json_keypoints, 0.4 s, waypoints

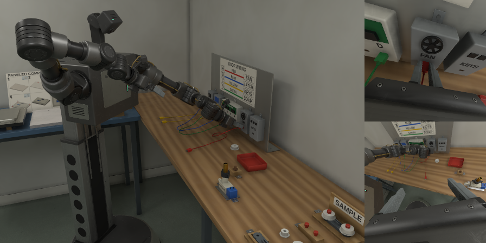R 375 -85 1209, 22 76 -61, 95 -31 -5, 110. L 618 409 915, 61 61 -51, 71 -71 0, 17. Base. Camera 1073 -1231 1568, -41 84 -35, 90 43 -2
{"right": {"points": [348.7, -176.7, 1281.7, 313.6, -64.9, 1211.8, 437.0, -105.4, 1205.9]}, "left": {"points": [544.9, 335.5, 976.5, 630.9, 395.5, 915.2, 604.7, 421.6, 915.2]}, "base": [0.0, 0.0, 0.000]}

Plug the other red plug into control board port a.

{"right": {"points": [348.3, -176.9, 1281.8, 313.1, -65.0, 1211.9, 436.5, -105.5, 1206.0]}, "left": {"points": [543.7, 334.1, 976.6, 635.5, 388.1, 915.1, 597.3, 426.1, 915.1]}, "base": [-0.1, 0.0, 0.000]}
